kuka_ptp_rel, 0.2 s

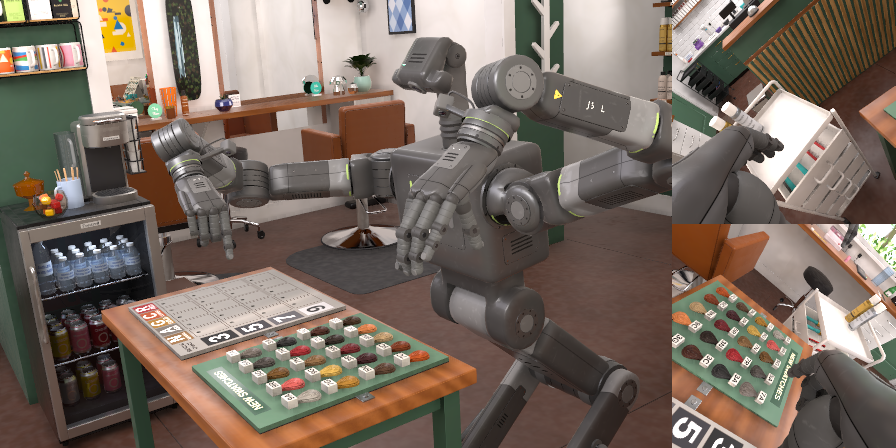R joints 94 35 -58 79 109 -93 -41, 517 -135 1052, 0 0 -100, 0 100 0, 72, tips 15 -12 123, 16 105 124, 6 44 74, -10 40 67, -22 39 60. L joints 3 111 30 98 105 -76 19, 440 433 1148, 0 0 -100, -100 0 0, 96, tips 15 12 123, 21 -106 124, 4 -106 125, -13 -107 122, -28 -104 102. Torso joints 226. Base. Camera 1007 1127 1430, -50 -83 -26, -84 53 -8

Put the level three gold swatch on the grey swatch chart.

R: PTP_REL {A1 -0.63, A2 0.65, A3 0.13, A4 2.30, A5 0.00, A6 0.72, A7 1.31}
R: GRIP(69.8)
R: SET_thumb({thumb_x 0.2, thumb_y 2.7, thumb_z 0.9})
R: SET_index({index_x -0.1, index_y -2.2, index_z 0.6})
